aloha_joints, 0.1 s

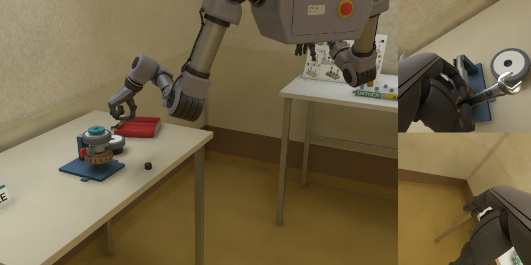R joints 15 16 115 15 -92 7, 522 -339 325, 0 0 -100, 100 0 0, 96, tips 15 -12 123, 26 105 124, 5 106 125, -16 106 122, -40 102 103. L joints -2 21 100 -9 -85 66, 412 465 167, -7 -7 -99, -44 -89 9, 1, tips 16 -33 109, 22 -54 110, 5 -45 63, -12 -43 56, -28 -40 50. Torso joints 653. Base. Camera -1124 726 737, 88 -31 -37, -34 -94 0
[-0.042, 0.364, 1.740, -0.150, -1.490, 1.147, 0.01, 0.016, -0.033, 0.109, 0.022, -0.054, 0.110, 0.005, -0.045, 0.063, -0.012, -0.043, 0.056, -0.028, -0.040, 0.050, 0.260, 0.287, 2.007, 0.264, -1.605, 0.118, 1.00, 0.015, -0.012, 0.123, 0.026, 0.105, 0.124, 0.005, 0.106, 0.125, -0.016, 0.106, 0.122, -0.040, 0.102, 0.103, 0.653, 0.000, 0.000, 0.000]

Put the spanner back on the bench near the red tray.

[0.025, 0.220, 1.638, -0.303, -1.417, 1.109, 0.00, 0.018, -0.040, 0.105, 0.021, -0.050, 0.107, 0.005, -0.045, 0.063, -0.012, -0.043, 0.057, -0.028, -0.040, 0.051, 0.261, 0.289, 2.006, 0.268, -1.605, 0.120, 1.00, 0.015, -0.012, 0.123, 0.026, 0.105, 0.124, 0.005, 0.106, 0.125, -0.016, 0.106, 0.122, -0.040, 0.102, 0.103, 0.653, 0.000, 0.000, 0.000]
